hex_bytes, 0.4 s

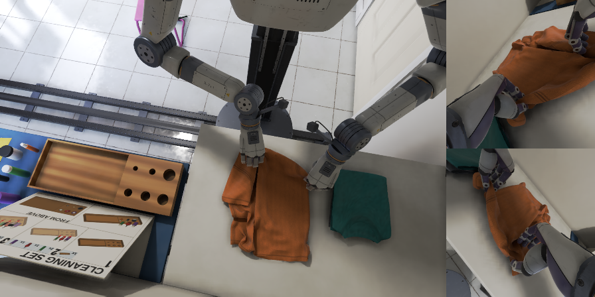R 91 858 259, 0 100 0, 15 0 -99, 40, tips 15 19 124, 21 75 125, 4 74 125, -13 75 121, -28 77 109. L 269 857 165, 0 100 0, 52 0 85, 0, tips 16 -37 125, 22 -51 126, 6 -51 126, -12 -47 122, -27 -49 109. Base. Camera 893, -2 95 30, 100 2 0

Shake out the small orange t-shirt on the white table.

7FE7F368C7FF80175793B8008008008008008008008008008008008008008008008077ED6CD7837ED7FEFFF800800800800800800800800800800800800800800800800800800
